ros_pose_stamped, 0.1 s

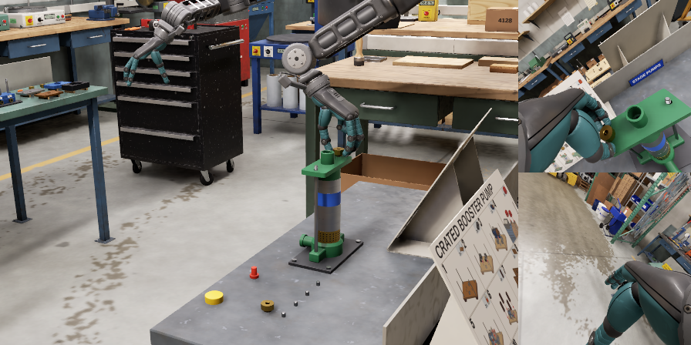R 612 -174 291, 0 0 -100, 100 0 0, 96, tips 15 -12 123, 21 106 124, 4 106 125, -13 107 122. L 249 587 237, 0 0 -100, 75 -66 0, 28, tips 14 -25 124, 24 -68 125, 6 -68 125, -10 -43 56. Base. Camera 769 2034 663, -21 -93 -30, -97 23 -2
right_pose: {position: {x: 0.6122, y: -0.1737, z: 0.2906}, orientation: {x: 0.707, y: 0.707, z: 0.000, w: 0.000}}
right_gripper: {position: 0.0960}
right_thumb: {thumb_x: 0.0150, thumb_y: -0.0120, thumb_z: 0.1231}
right_index: {index_x: 0.0211, index_y: 0.1056, index_z: 0.1242}
right_middle: {middle_x: 0.0040, middle_y: 0.1063, middle_z: 0.1253}
right_ring: {ring_x: -0.0125, ring_y: 0.1067, ring_z: 0.1216}
left_pose: {position: {x: 0.2485, y: 0.5868, z: 0.2375}, orientation: {x: 0.912, y: 0.410, z: 0.002, w: 0.001}}
left_gripper: {position: 0.0279}
left_thumb: {thumb_x: 0.0143, thumb_y: -0.0253, thumb_z: 0.1239}
left_index: {index_x: 0.0241, index_y: -0.0681, index_z: 0.1254}
left_middle: {middle_x: 0.0057, middle_y: -0.0683, middle_z: 0.1254}
left_ring: {ring_x: -0.0099, ring_y: -0.0426, ring_z: 0.0563}
base: {forward: 0.0000, left: 0.0000, turn_left: 0.000}

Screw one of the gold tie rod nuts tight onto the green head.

right_pose: {position: {x: 0.6121, y: -0.1736, z: 0.2906}, orientation: {x: 0.707, y: 0.707, z: 0.000, w: 0.000}}
left_pose: {position: {x: 0.2483, y: 0.5874, z: 0.2375}, orientation: {x: 0.786, y: 0.618, z: 0.003, w: 0.000}}
left_gripper: {position: 0.0291}
left_thumb: {thumb_x: 0.0152, thumb_y: -0.0247, thumb_z: 0.1239}
left_index: {index_x: 0.0240, index_y: -0.0689, index_z: 0.1254}
left_middle: {middle_x: 0.0057, middle_y: -0.0684, middle_z: 0.1253}
left_ring: {ring_x: -0.0099, ring_y: -0.0400, ring_z: 0.0631}
